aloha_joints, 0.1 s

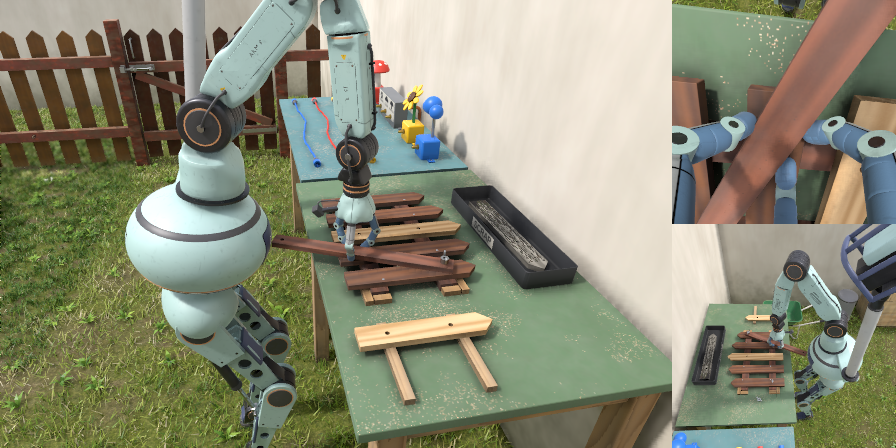R joints 18 28 140 19 6 -103, 275 -98 50, -1 0 -100, 41 91 0, 38, tips 0 -33 147, 19 14 144, -20 14 144. Torso joints 287. Base. Camera 64 -1003 673, 16 84 -51, 98 -18 0
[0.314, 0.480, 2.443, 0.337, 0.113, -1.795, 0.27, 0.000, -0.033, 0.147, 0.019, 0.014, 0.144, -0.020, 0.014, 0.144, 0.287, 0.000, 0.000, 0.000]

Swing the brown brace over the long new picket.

[0.304, 0.463, 2.412, 0.215, 0.194, -1.637, 0.16, 0.000, -0.017, 0.142, 0.017, 0.001, 0.141, -0.019, 0.003, 0.142, 0.287, 0.000, 0.000, 0.000]
